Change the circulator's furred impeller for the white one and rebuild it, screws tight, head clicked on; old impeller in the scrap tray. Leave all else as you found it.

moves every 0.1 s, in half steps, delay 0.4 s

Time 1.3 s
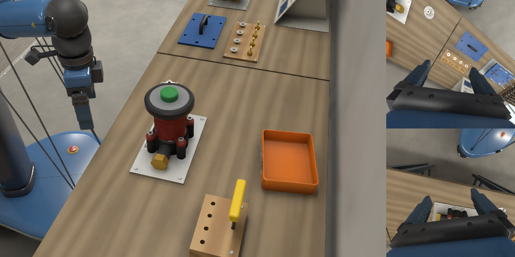C544 R443649413500600500487500599094e379609459 L518595517500600500487500599094e445561539

hold
B501497498
B504490492
B508480483
B512471474
B515462467
B518454461
B520447456
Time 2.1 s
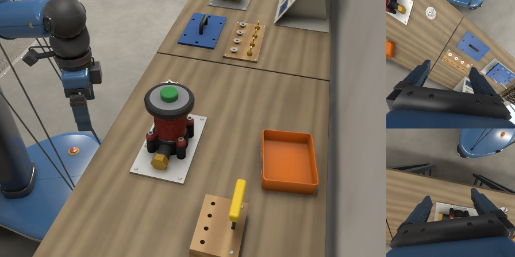C544 R442648410500600499488501599094e380609457 L519595513500600499488501599094e446561537

B521443451
B521440448
B522439447
B522439448
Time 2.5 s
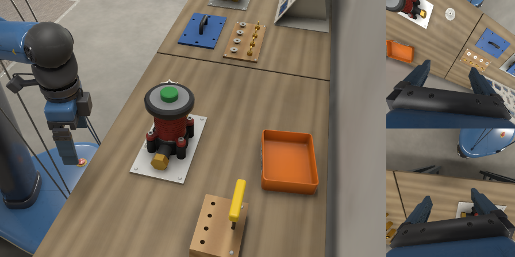C544 R441649388500600499497501600094e383609440 L527595483500600500497500600094e457561513

L497498500 B522440448
B521443451
B519448455
B517454460
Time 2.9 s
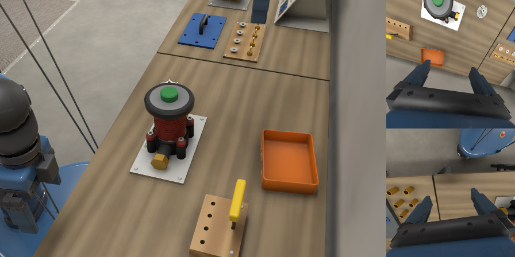C544 R434649351500600500513500599094e384609411 L533595431500600500513500599094e469561472

B515461466
B512470474
B508479481
B505489490
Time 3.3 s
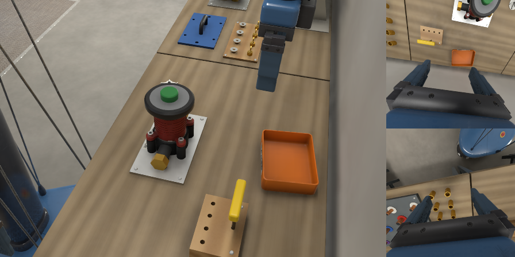C544 R421650315500600500528500596094e381609383 L532595380500600500528500596094e474561431

hold
hold
hold
hold
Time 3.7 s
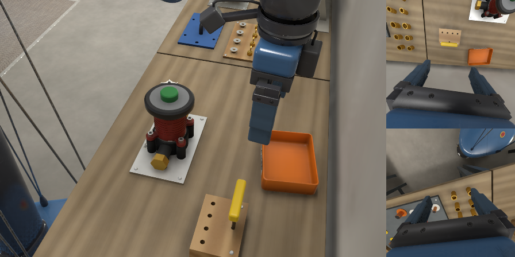C544 R411650297500600500536500593094e378609368 L527595352500600501536499593094e474561407

hold
R499502495
hold
hold
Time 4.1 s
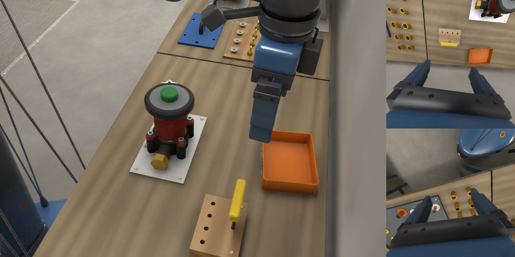C544 R411649298500600500536500593094e378609368 L527595352500600500536500593094e474561406

hold
hold
R504498505500502500500 L497502505499500497472
R513498505500506500460 L496508507497500494500
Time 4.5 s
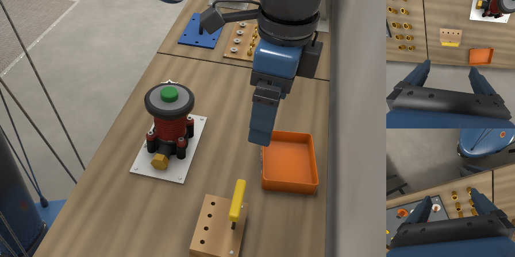C544 R411649296500600500537500593094e378609367 L527595351500600500537500593094e474561406

R528498512500510500460 L493518512495502488500
R544496521500516500460 L490524522492502482500
R562492533500524500500 L481534540491504476500
R575490541501530498500 L474542557491506476500
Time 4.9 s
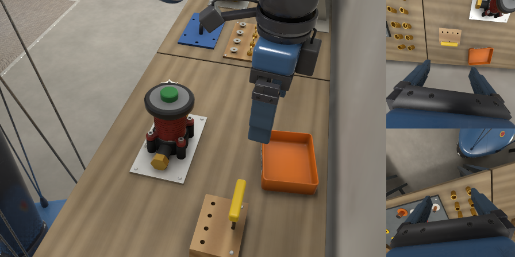C544 R412649298500600500538500593094e378609367 L526596352501600499536500593094e474562407

R587490545501532498500 L466546568490506481500
R592490549501534498462 L460544576493506484500
R595490548501536498500 L457544579498508492500
R594490545501536498500 L455542578499508497500
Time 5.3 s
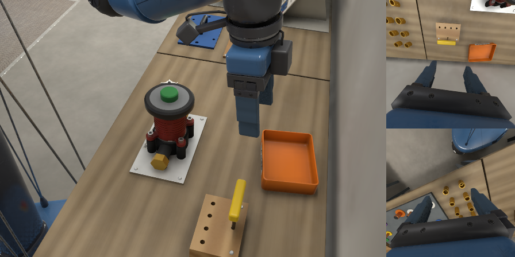C544 R423648303499600499551501586094e378609366 L523602358516598493539500592066e466576413

R594490545501536498500 L452540579502506501500
R595488548501536498500 L451538580502506504500
R595488548500536500500 L451536580501508505500
R595490548500536500500 L452538583502508504500
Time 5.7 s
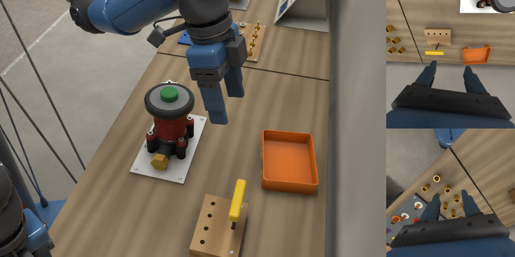C544 R441646312500600499569501572052e382609362 L515611373525596488543500590066e453595429

R593490547501536498500 L452538583502508504500
R593490547501536498500 L450538582504508505500
R594488545501536498500 L453536577504506505500
R594488545501536498500 L457536570502506504500
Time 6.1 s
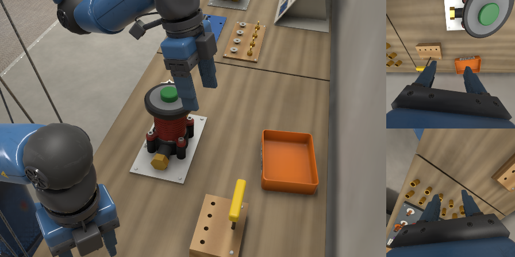C544 R464644324499600499588501548052e393608357 L503620393522597487549501587066e441604444

R596490546501536498500 L466532554502504504500
R595490548501536498500 L479526536
R593490547501536498500 L489520519502502501500
R591490543500534500500 L496514507
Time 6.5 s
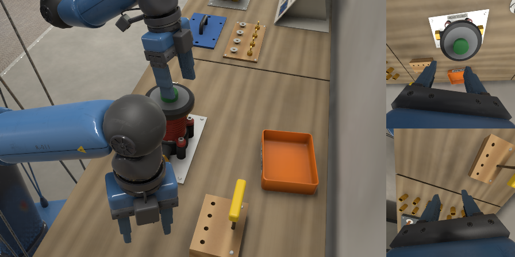C544 R482642333499600499597501525052e409604355 L494627408519597488553500585066e427608458

R582492538500530500500
R567494532499526497500
R549500524499520497500
R532504516501514498500
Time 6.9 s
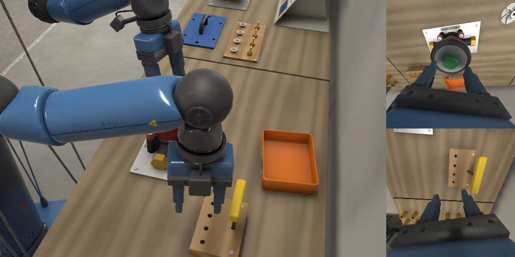C544 R506639345500600500600500494052e426596356 L488634417517598488555500583066e418609465

R517506510
R507506504501502498500
R503504499
hold
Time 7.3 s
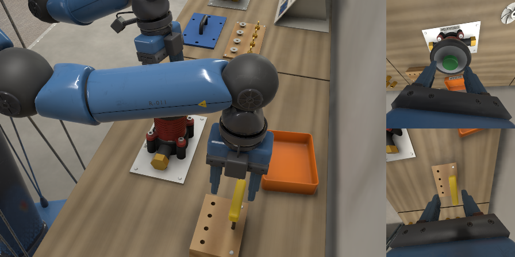C544 R519639352499600499597500477052e439587359 L489634417517598488555500583066e418609465

hold
hold
hold
R499510497500502500500 L500506500
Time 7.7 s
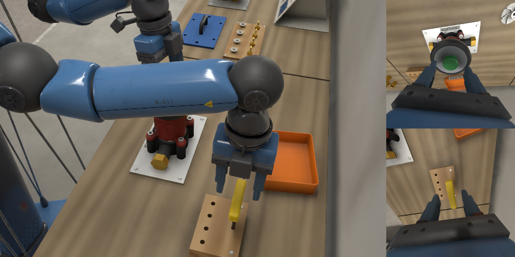C544 R521640352500600500597500475052e441585359 L488634417517598488555500583066e418609465

R500526493 L498514499
R500548493 L498520499
R500566496 L498522499
R501564498 L500518500
R500550500 L500510500500500500460
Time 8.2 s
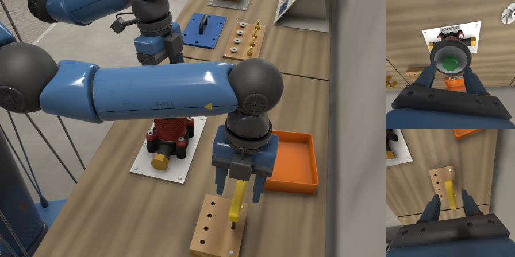C544 R521642352500600500597500474052e441585359 L489635417517598488555500583066e418609465

R499532502 L500504500498500499460
R500516500 L500500500498500499460
R500504500 L499498502500500500460
L500498500500500500460
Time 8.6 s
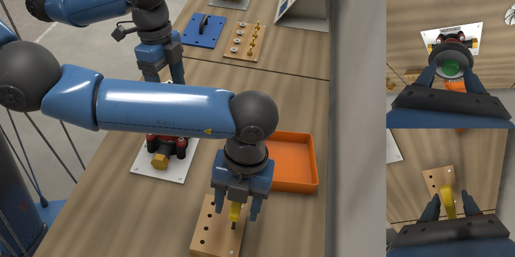C544 R521655351500600500596500474052e442584358 L488639417517598489555500583066e416609466

L499500502500500500490
R500500500499500502460 L499500502500500500490
R499500502499500502460 L499500502500500500490
R501500503500500500460
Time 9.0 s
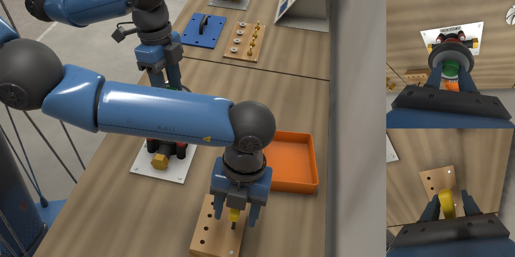C544 R521658351500600500597500474052e443583358 L488640417518598488556500583039e416609466

R500500500500500500460
R500498500500500500472
hold
hold
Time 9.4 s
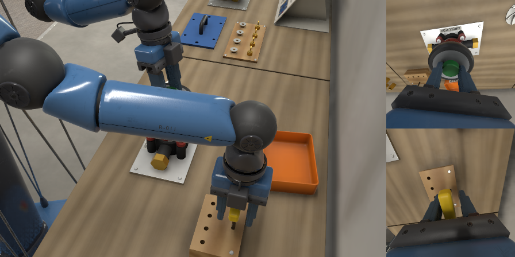C544 R521659351500600500597500474035e443582358 L488640417518598488556500583039e416609466

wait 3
L499498502
L499490502
L499476502
L501456503
L506440510
R497488501 L519454527
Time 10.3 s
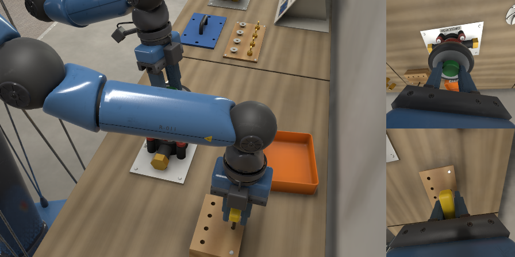C544 R521659351500600500597500474022e444582358 L488640417518598488556500583039e416609466

R497474501 L534484545
R502452501 L552512562
R502436501 L561530574
R500438500 L563538578
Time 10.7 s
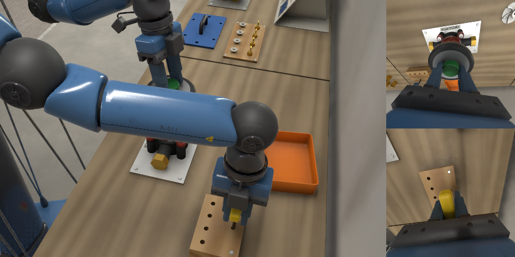C544 R521659351499600500597501474022e444582358 L489633418517598488556501583039e418609465

R497450501 L562540580
R497466501 L562542580
R500482500 L562542580
L563540578
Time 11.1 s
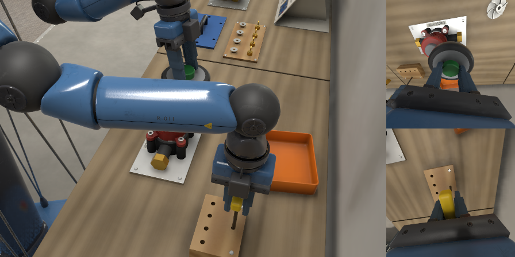C544 R521651351500600500597500474022e442584358 L497633429517598487556501583039e421609464

L563542578
L562548577
L559552573
L550560561
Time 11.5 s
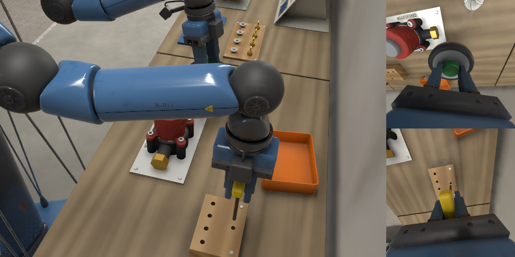C544 R521641351500600500597500474022e442584358 L513643448517598487556501583039e427609464

L539568548
L522562529
R498498499 L510546510
L502528501
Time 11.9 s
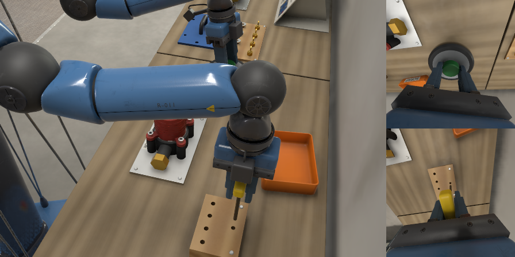C544 R521641351500600500597500474022e442584358 L526654465517598487556501583039e437607466

L498514499
L498506499
hold
hold
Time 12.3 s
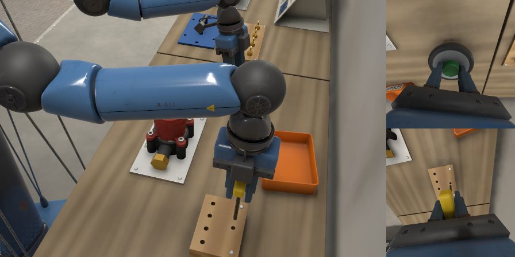C544 R521641351500600500597500474022e442584358 L532668473517598488556501583039e443606468

hold
R496500511 L498502499500500500527
R489498524
R479498544
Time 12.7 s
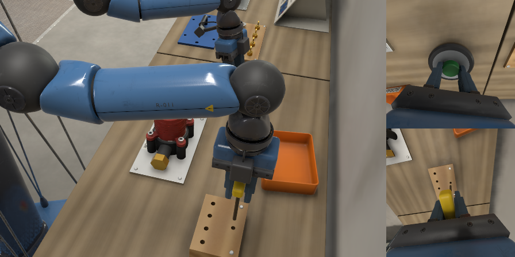C544 R521641351500600500597500474022e442584358 L532669472518598488556500583039e443606468

R472498560
R462500577
R459500587 L500500500
R457500591 L500500500
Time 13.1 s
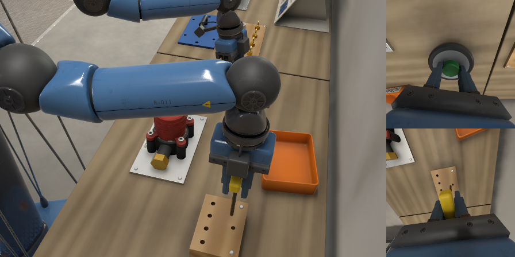C544 R520641354500600500597500474022e440586360 L532669472518598488556500583039e443606468

R456498592
R456498592
R457496591 L500498500
R459494587 L500492500
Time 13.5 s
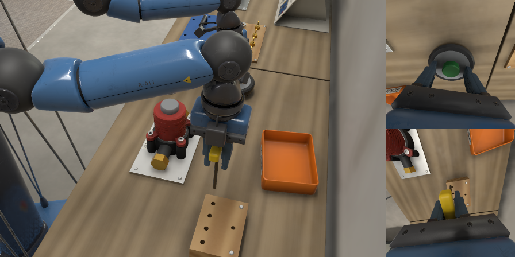C544 R511641372500600499596500474022e433592366 L532670472517598488556500583066e443606468

R463492580 L500482500
R468494563 L500468500
R478494545 L500458500
R487496527 L498460499
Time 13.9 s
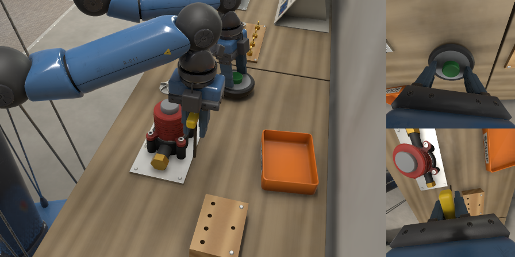C544 R501641392500600499597500474022e426596374 L532670472518598488556500583066e443606468

R493496512 L498470499
L500482500
L500490500
R500500500 L500494500
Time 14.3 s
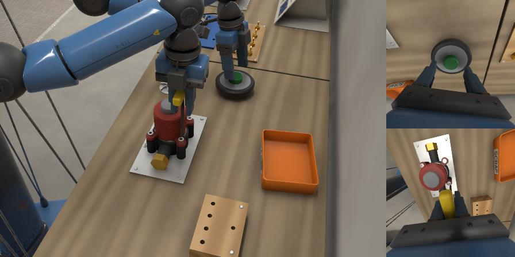C544 R495639405500600500596500474022e422597379 L532662472518598488556500583066e443606468

hold
hold
L500500500
R500498500
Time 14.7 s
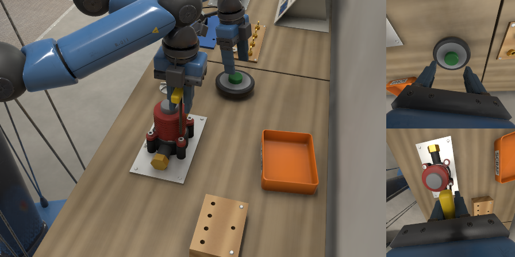C544 R495639406500600500597500474022e422597379 L532659472518598488556500583066e443606468

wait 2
R500506500
R501512498
R501512498
R500510500
R499508502
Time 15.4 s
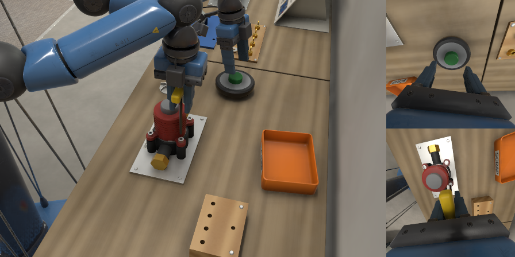C544 R495639406500600500597500474022e422597379 L532659472518598488556500583066e443606468

hold
R498502499
R498502499
R500508500
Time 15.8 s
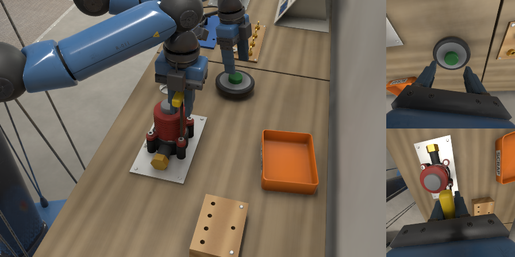C544 R495642406500600500596500474022e421597379 L532659472518598488556500583066e443606468

R500514500
R500510500
hold
hold
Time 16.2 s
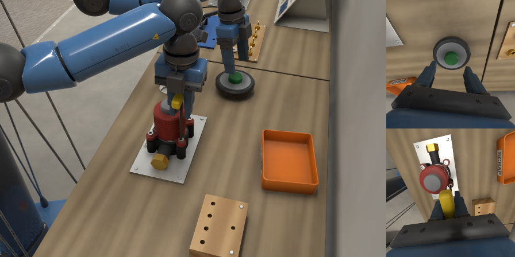C544 R495643406500600500597500474022e421597379 L532659472518598488556500583066e443606468

R500502500501456498500
R500502500501412498500
R500502500500396500500
R500504500500394500500
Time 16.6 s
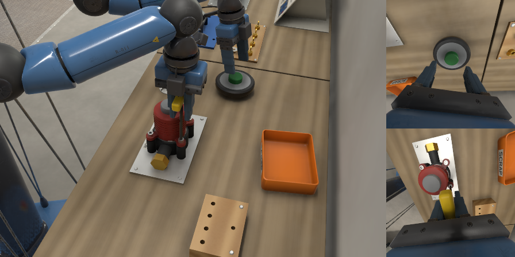C544 R495644406500600500596500474022e421597379 L532659472518598488556500583066e443606468

R500504500500394500500
R500504500500396500500
R500504500500396500500
R500504500500394500500
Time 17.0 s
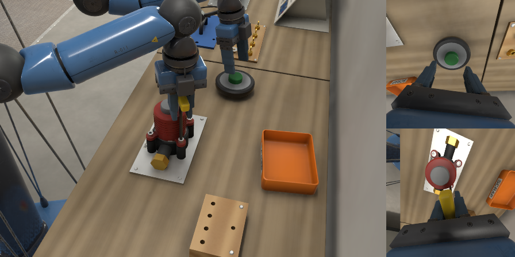C544 R495644406500600500594500534022e421598379 L532659472518598488556500583066e443606468

R500504500500394500500
R500504500500394500500
R500504500500394500500
R500504500500396500500
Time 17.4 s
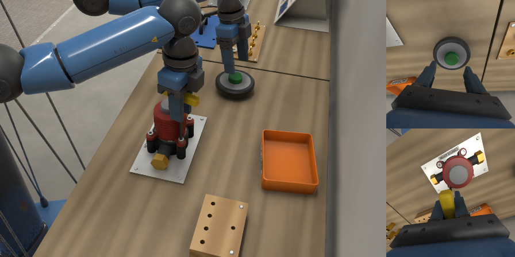C544 R495644406500600500542500591022e421598379 L532659472518598488556500583066e443606468

R500504500500396500500
R500504500500394500500
R500504500500394500500
R500504500500396500500
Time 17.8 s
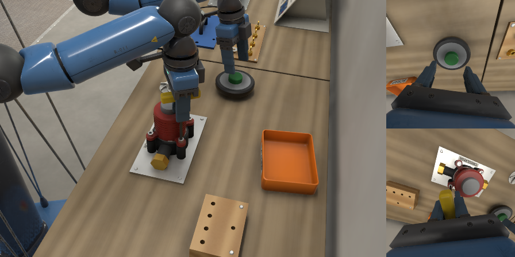C544 R495644406500600500474500596022e421598379 L532659472518598488556500583066e443606468

R500504500500396500500
R500504500500394500500
R500504500500394500500
R500504500500394500500
